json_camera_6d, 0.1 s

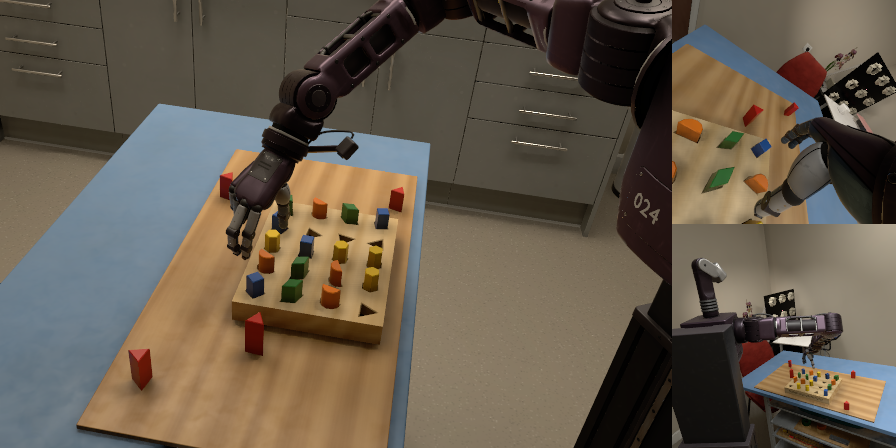R -101 16 941, -10 80 60, -59 44 -68, 74, tips 13 -5 104, 20 81 105, 5 83 105, -9 34 55, -18 33 50. Base. Camera 675, 8 -81 -58
{"arm": {"position": [-0.101, 0.016, 0.941], "rotation": [0.802, 0.417, -0.428, -0.590, 0.439, -0.678], "gripper": 0.074, "thumb": [0.013, -0.005, 0.104], "index": [0.020, 0.081, 0.105], "middle": [0.005, 0.083, 0.105], "ring": [-0.009, 0.034, 0.055], "little": [-0.018, 0.033, 0.050]}, "base": [0.000, 0.000, 0.000]}

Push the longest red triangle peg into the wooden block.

{"arm": {"position": [-0.099, 0.030, 0.920], "rotation": [0.713, 0.472, -0.519, -0.696, 0.379, -0.610], "gripper": 0.052, "thumb": [0.013, 0.007, 0.104], "index": [0.020, 0.070, 0.105], "middle": [0.005, 0.071, 0.105], "ring": [-0.009, 0.034, 0.055], "little": [-0.018, 0.033, 0.050]}, "base": [0.000, 0.000, 0.000]}
